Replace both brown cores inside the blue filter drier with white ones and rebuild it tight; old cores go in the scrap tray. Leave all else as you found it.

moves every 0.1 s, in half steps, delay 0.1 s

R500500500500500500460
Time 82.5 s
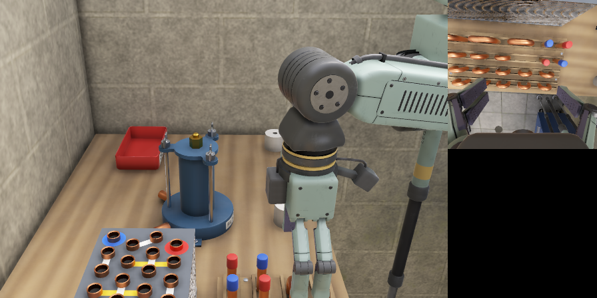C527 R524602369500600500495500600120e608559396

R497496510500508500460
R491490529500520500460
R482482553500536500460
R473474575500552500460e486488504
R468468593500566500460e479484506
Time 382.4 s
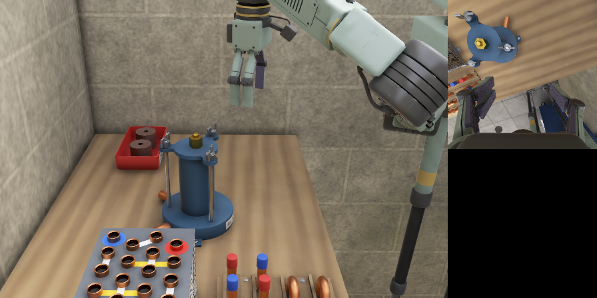C527 R513578466501600500538500592100e566551402

hold
hold
hold
hold
hold
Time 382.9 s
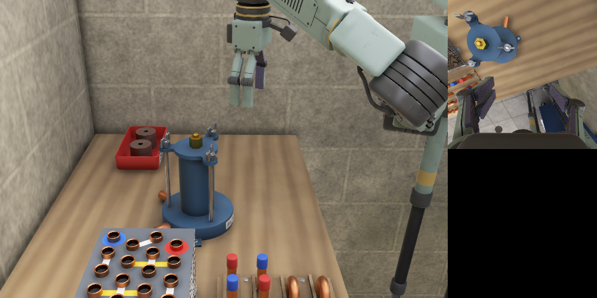C527 R513578466501600500538500592100e566551402

done
